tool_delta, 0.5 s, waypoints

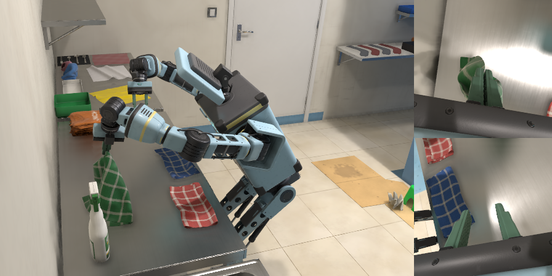R -280 766 1751, 9 77 -63, -99 -1 -15, 40. L -360 786 1375, -25 94 23, 94 18 30, 2. Base. Camera 1887, 2 46 89, 100 -3 0

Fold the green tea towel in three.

R510493486495513505500 L545516440506519502498 B500500500
